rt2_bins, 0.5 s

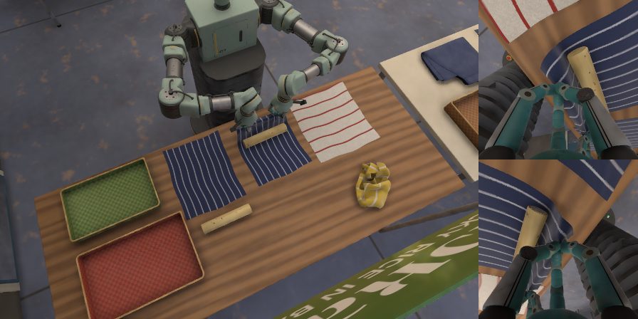R 449 -83 95, -8 0 -100, -99 6 8, 0, tips 0 -4 146, 5 9 146, -8 1 140. L 450 86 92, -9 0 -100, 100 4 -9, 0, tips 0 1 146, 1 -8 145, -9 -4 142. Base. Camera 991 -363 1203, -34 16 -93, 41 91 1

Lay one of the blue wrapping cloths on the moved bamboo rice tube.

0 149 128 131 128 138 130 231 128 128 128 128 128 128 128 128 128 147 128 129 128 137 126 225 128 128 128 128 128 128 128 128 128 128 128 128
